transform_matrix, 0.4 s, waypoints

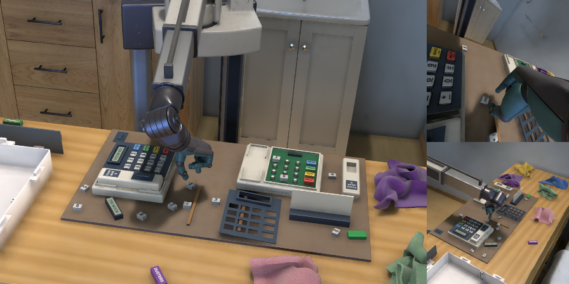R 656 -57 65, 0 0 -100, -59 81 0, 12, tips 15 26 122, 15 69 123, 6 36 87, -9 31 78, -18 32 70. Base. Camera 1986 -190 1025, -83 12 -54, 12 99 3
matrix: -0.808 -0.590 -0.002 0.656 -0.590 0.808 -0.003 -0.057 0.003 -0.001 -1.000 0.065; gripper: 0.012; thumb: 0.015 0.026 0.122; index: 0.015 0.069 0.123; middle: 0.006 0.036 0.087; ring: -0.009 0.031 0.078; little: -0.018 0.032 0.070
base: 0.000 0.000 0.000

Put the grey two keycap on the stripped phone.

matrix: -0.823 -0.568 -0.001 0.651 -0.568 0.823 -0.003 -0.061 0.003 -0.002 -1.000 0.034; ring: -0.009 0.031 0.077; little: -0.018 0.033 0.070
